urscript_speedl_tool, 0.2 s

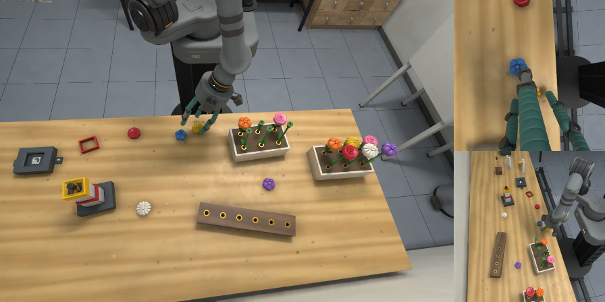R -54 681 412, -37 92 -10, -68 -20 71, 66. Base. Camera 730, 8 91 41, 100 -9 0

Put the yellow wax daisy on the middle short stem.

speedl(in_tool([-0.020, -0.013, 0.074, 0.00, 0.00, 0.00]), a=5)
rq_move(123)
set_base([0.000, 0.000, 0.00])
